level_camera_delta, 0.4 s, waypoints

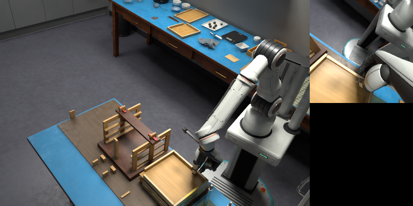R 289 1168 882, -28 93 -24, 70 36 61, 7, tips 22 52 175, 33 80 177, 10 81 177, -14 58 83, -29 54 77. Base. Camera 1255, 5 65 76, 100 -7 0

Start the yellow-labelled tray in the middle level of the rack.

R518445509504497506493t504533485i497484493m498483492r500500499l501500500 B500500500
